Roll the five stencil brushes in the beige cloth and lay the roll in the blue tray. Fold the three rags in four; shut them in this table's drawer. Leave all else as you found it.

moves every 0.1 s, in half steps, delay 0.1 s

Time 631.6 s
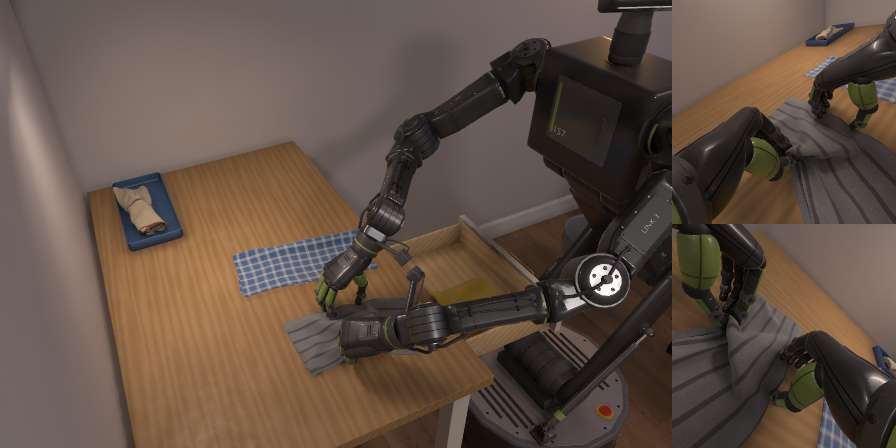C537 R498720462499600499411499454049t514514624i521578625m504578625r487579622l473581609e543665547 L502719435491591540599513493002t516471624i520453624m504454625r488454621l473451609e604667421

hold
R503508503t503503500i501501500
hold
R503508503
Rt503503500
hold
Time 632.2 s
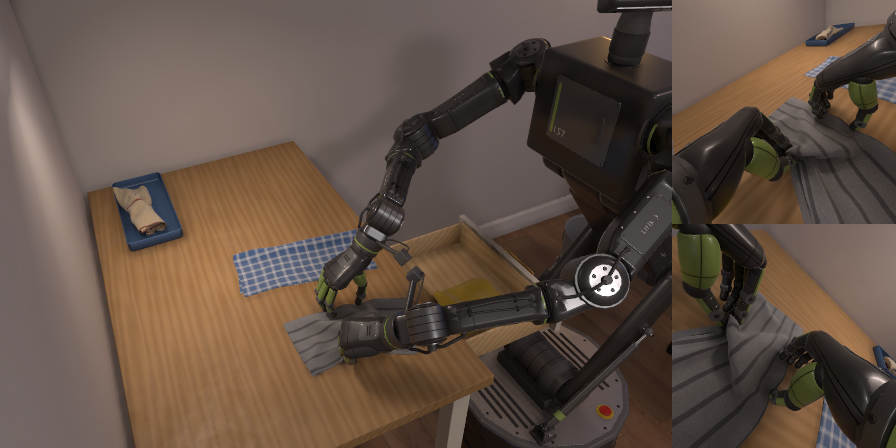C537 R498720462499600500411499454048t514515624i522578625m504578625r487579622l473581609e543665547 L502719435491591540599513493002t516471624i520453624m504454625r488454621l473451609e604667421

Ri500501500
Rt503503500
Ri499501500
R503504501
R503500501t503503500
R504496500i500500501
R504492500t502501500
R506490498
R506490493t498498500i500499500
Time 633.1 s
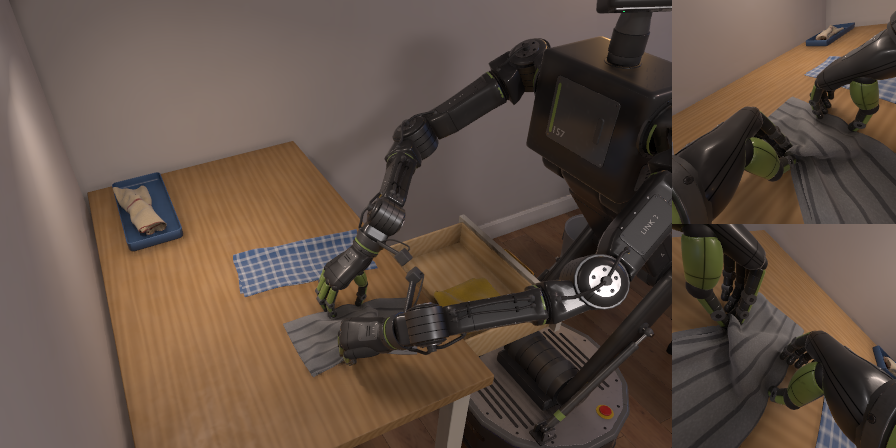C537 R498720461499600500411499454046t517518624i521579626m504578625r487579622l473581609e543665547 L502719434491591540599513493002t516471624i520453624m504454625r488454621l473451609e604667421

R507494491
R506500493
R504502499
hold
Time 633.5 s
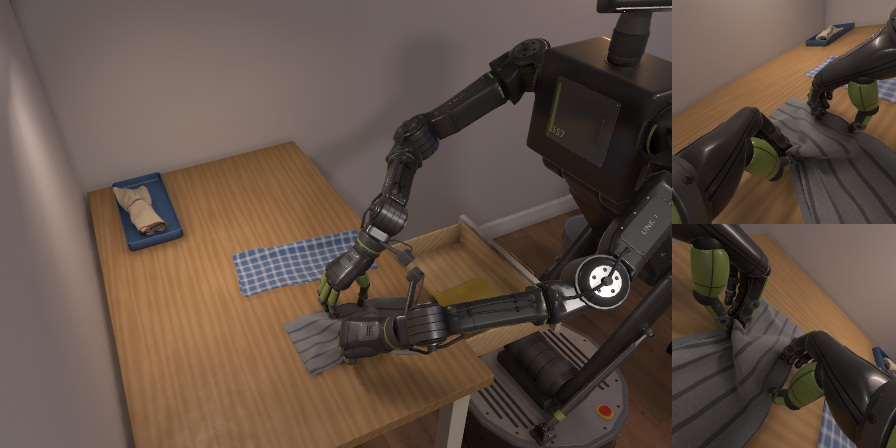C537 R499719460499600500411499454047t516516624i521578626m504578625r487579622l473581609e543665546 L502719434491591540599513493002t516471624i520453624m504454625r488454621l473451609e604667421

hold
R501500502500502500500
R501502502
R501506502500502500500
R501508502500502500500
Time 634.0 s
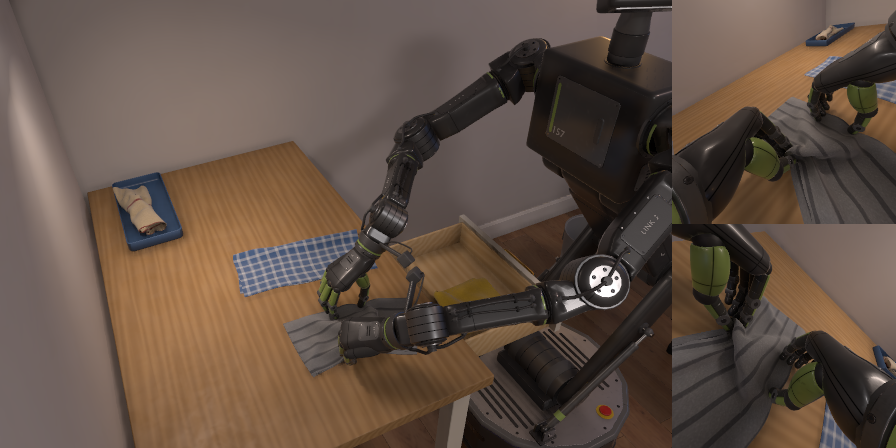C537 R499720460499600500411499455047t515516624i521578626m504578625r487579622l473581609e543665546 L502719435491591540599513493002t516471624i520453624m504454625r488454621l473451609e604667421

R501512502
Ri500501499
R501512504
hold
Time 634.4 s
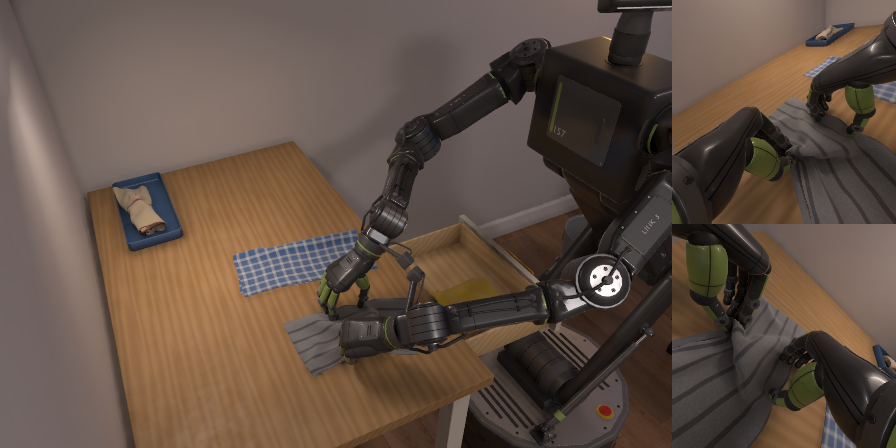C537 R499720460499600499410499456048t515515624i521577626m504578625r487579622l473581609e543665545 L502719435491591540599513493002t516471624i520453624m504454625r488454621l473451609e604667421

hold
R503510503
R504508505
R501508504500500500500i500501501m500501501
R501508504
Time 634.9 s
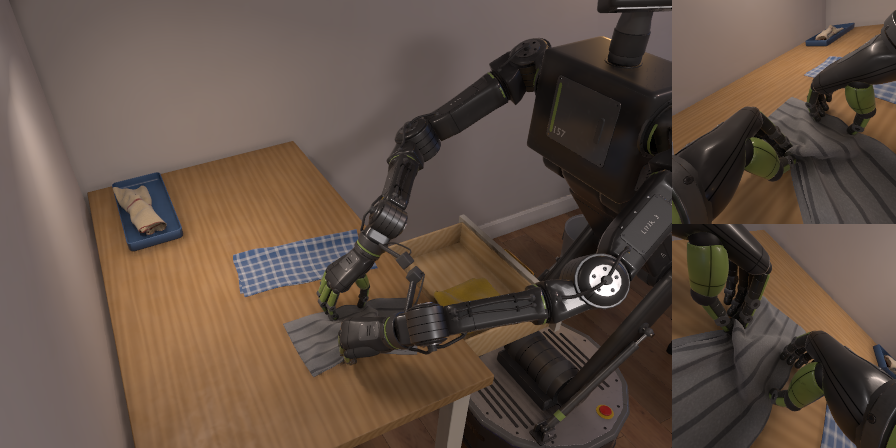C537 R499720460500600500410500456048t515515624i521578625m504578625r487579622l473581609e543665545 L502719435491591540599513493002t516471624i520453624m504454625r488454621l473451609e604667421

hold
hold
Rt500506500i500495500m500495500r500495500l500495500
Rt500505500
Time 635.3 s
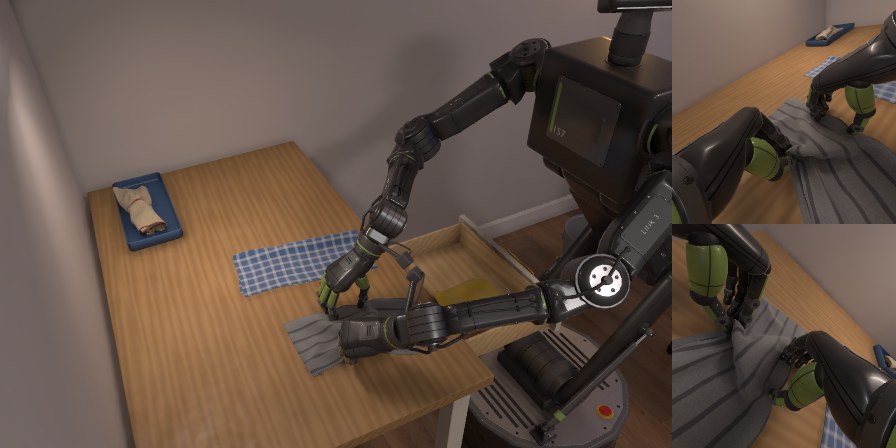C537 R499720460500600499410499456048t515515624i521578626m504578625r487579622l473580609e543665545 L502719435491591540599513493002t516471624i520453624m504454625r488454621l473451609e604667421

Ri500495500m500495500r500495500
Rt500505500i500494500m500495500r500495500l500495500
R501508504i500494500m500495500r500495500l500495500
R499508503i500494500m500495500r500495500l500495500
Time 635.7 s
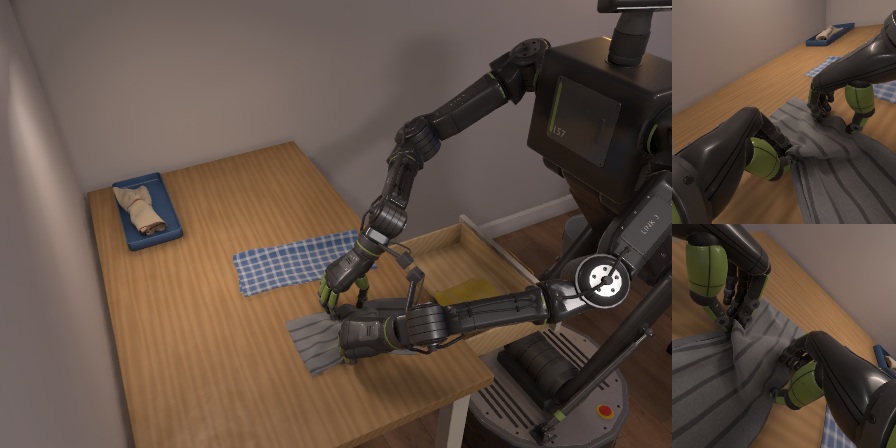C537 R499720460500600499410499456038t515518625i521571626m504571625r487571622l473573609e543665545 L502719435491591540599513493002t516471624i520453624m504454625r488454621l473451609e604667421

Rt500505500i500494500m500495500r500495500l500495500
R501510502t500506500i500494500m500495500r500495500l500495500
R501508502i500493500m500495500r500495500l500495500
R499508503t501506500i500493500m500495500r500495500l500495500
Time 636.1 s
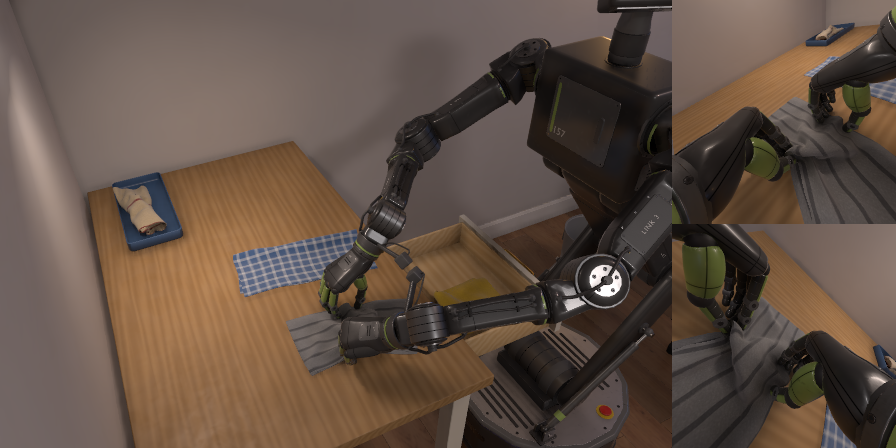C537 R498720459500600499410499456031t514520625i521567626m504566625r487566622l473568609e543665545 L502719435491591540599513493002t516471624i520453624m504454625r488454621l473451609e604667421

Rt501507500i500493500m500495500r500494500l500495500
R501510502t500507500i500492499m500495500r500494500l500495500
R501508502t500508499i500492499m500495500r500494500l500495500
R501508502t500503499i500492499m500495500r500494500l500495500
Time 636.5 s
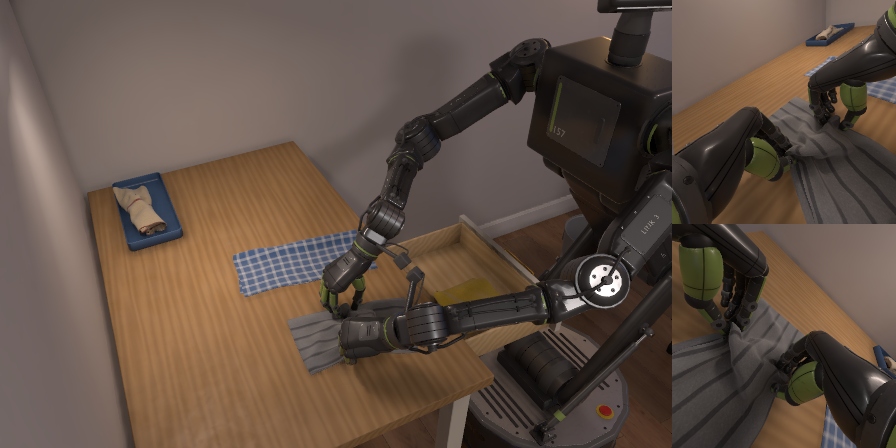C537 R497720459500600499410499456020t514525625i521559626m504560625r487559622l473562609e543665544 L502719435491591540599513493002t516471624i520453624m504454625r488454621l473451609e604667421

R499508503i500494500m500495500r500494500l500495500
R499508503i500494500m500495500r500494500l500495500
R499508503i500494499m500495500r500494500l500495500
Ri500494498m500495500r500494500l500495500
